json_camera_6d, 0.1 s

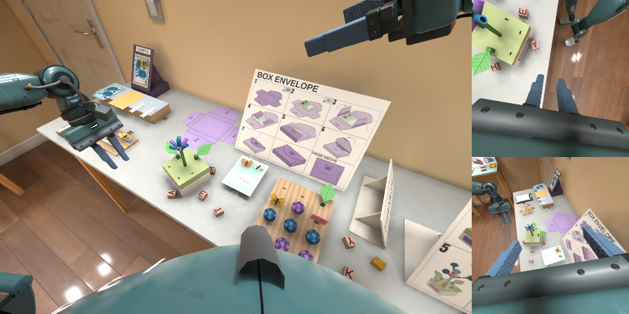R 141 -181 280, -61 -11 78, 64 -65 41, 110. L -310 9 527, 28 78 57, -56 61 -56, 24. Base. Head 5 48. Camera 572, 0 -68 -74
{"right": {"position": [0.141, -0.181, 0.280], "rotation": [-0.464, -0.755, -0.463, 0.641, -0.647, 0.413], "gripper": 0.110}, "left": {"position": [-0.310, 0.009, 0.527], "rotation": [0.779, 0.163, -0.605, -0.563, 0.608, -0.560], "gripper": 0.024}, "base": [0.000, 0.000, 0.000], "head": [0.087, 0.830]}

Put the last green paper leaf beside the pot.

{"right": {"position": [0.143, -0.168, 0.310], "rotation": [-0.608, -0.668, -0.430, 0.533, -0.744, 0.402], "gripper": 0.110}, "left": {"position": [-0.310, 0.009, 0.527], "rotation": [0.779, 0.163, -0.605, -0.563, 0.608, -0.560], "gripper": 0.024}, "base": [0.000, 0.000, 0.000], "head": [0.088, 0.830]}
